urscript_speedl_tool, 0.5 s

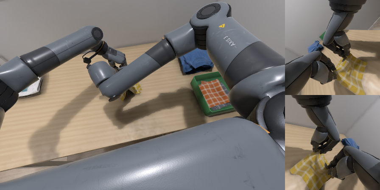R -84 554 360, 0 100 2, 66 -1 75, 0, tips 16 38 124, 24 51 125, 6 51 124, -13 48 121. L -122 555 432, 0 100 0, -100 0 1, 0, tips 17 -40 124, 24 -57 124, 6 -54 126, -13 -49 121. Base. Camera 666, 0 89 46, 100 0 0

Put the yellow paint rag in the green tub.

speedl(in_tool([-0.016, -0.004, -0.088, -0.01, -0.01, -0.23]), a=5) # right
rq_move(255) # right
set_thumb([0.000, 0.000, 0.000]) # right
set_index([0.000, 0.000, 0.000]) # right
set_middle([0.000, 0.000, 0.000]) # right
set_ring([0.000, 0.000, 0.000]) # right
speedl(in_tool([0.023, 0.006, -0.089, 0.00, -0.01, -0.24]), a=5) # left
rq_move(255) # left
set_thumb([0.000, 0.000, 0.000]) # left
set_index([0.000, 0.000, 0.000]) # left
set_middle([0.000, 0.000, 0.000]) # left
set_ring([0.000, 0.000, 0.000]) # left
set_base([0.000, 0.000, 0.000])
